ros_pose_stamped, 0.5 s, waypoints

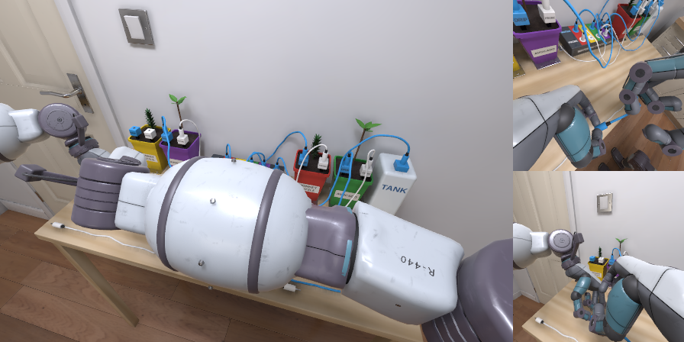R 647 108 195, 5 57 -82, 98 13 16, 13, tips 24 35 133, 26 82 135, 9 54 93. L 649 137 102, -75 -35 -56, -66 45 60, 0, tips 24 -43 133, 27 -69 136, 9 -56 79. Base. Camera 357 -289 578, 74 18 -65, 25 -97 2
right_pose: {position: {x: 0.6470, y: 0.1079, z: 0.1950}, orientation: {x: -0.609, y: -0.733, z: -0.250, w: 0.171}}
right_gripper: {position: 0.0132}
right_thumb: {thumb_x: 0.0239, thumb_y: 0.0346, thumb_z: 0.1330}
right_index: {index_x: 0.0260, index_y: 0.0820, index_z: 0.1347}
right_middle: {middle_x: 0.0086, middle_y: 0.0544, middle_z: 0.0926}
left_pose: {position: {x: 0.6489, y: 0.1367, z: 0.1016}, orientation: {x: 0.516, y: -0.718, z: -0.086, w: 0.460}}
left_gripper: {position: 0.0000}
left_thumb: {thumb_x: 0.0239, thumb_y: -0.0431, thumb_z: 0.1328}
left_index: {index_x: 0.0272, index_y: -0.0691, index_z: 0.1358}
left_middle: {middle_x: 0.0088, middle_y: -0.0557, middle_z: 0.0786}
base: {forward: 0.0000, left: 0.0000, turn_left: 0.000}

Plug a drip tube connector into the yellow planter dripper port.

right_pose: {position: {x: 0.6594, y: 0.1143, z: 0.1332}, orientation: {x: -0.609, y: -0.733, z: -0.250, w: 0.172}}
right_gripper: {position: 0.0134}
right_thumb: {thumb_x: 0.0243, thumb_y: 0.0342, thumb_z: 0.1330}
right_index: {index_x: 0.0260, index_y: 0.0821, index_z: 0.1347}
right_middle: {middle_x: 0.0086, middle_y: 0.0544, middle_z: 0.0927}
left_pose: {position: {x: 0.6488, y: 0.1284, z: 0.1087}, orientation: {x: 0.474, y: -0.701, z: -0.098, w: 0.524}}
left_thumb: {thumb_x: 0.0262, thumb_y: -0.0591, thumb_z: 0.1249}
left_index: {index_x: 0.0303, index_y: -0.0531, index_z: 0.1262}
left_middle: {middle_x: 0.0088, middle_y: -0.0558, middle_z: 0.0786}
base: {forward: 0.0000, left: -0.0001, turn_left: 0.000}
